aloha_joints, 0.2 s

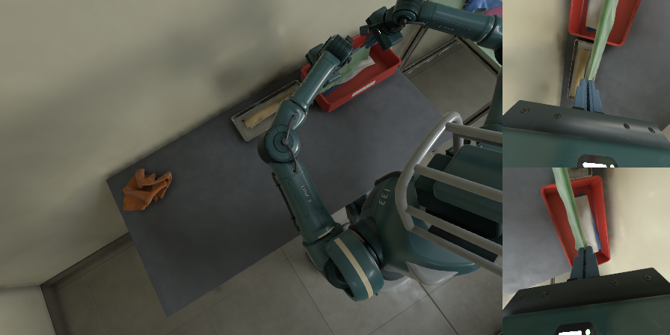R joints 107 52 -97 93 -91 81 -50, 555 -282 285, 32 1 -95, 95 0 32, 2. L joints 108 0 -99 67 -87 81 -23, 553 -61 284, 33 -1 -94, -94 1 -33, 2. Torso joints 463. Base. Camera 129 345 1133, 30 -8 -95, -51 -85 -9
[1.884, -0.005, -1.729, 1.177, -1.527, 1.408, -0.397, 0.02, 1.868, 0.909, -1.691, 1.615, -1.592, 1.420, -0.865, 0.02, 0.463, 0.000, 0.000, 0.000]

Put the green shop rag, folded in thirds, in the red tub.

[1.884, -0.002, -1.729, 1.180, -1.528, 1.407, -0.396, 0.01, 1.868, 0.908, -1.691, 1.616, -1.593, 1.420, -0.862, 0.01, 0.463, 0.000, -0.030, 0.000]
